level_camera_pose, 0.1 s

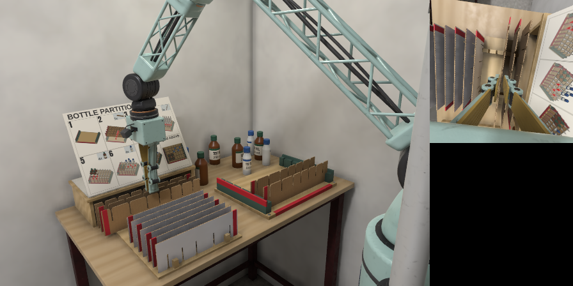R -234 487 1048, 0 100 0, -61 0 79, 12. Camera 620, -1 31 95, 100 4 0
R442622512500600500439500579012

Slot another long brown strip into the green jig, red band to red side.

R442623512
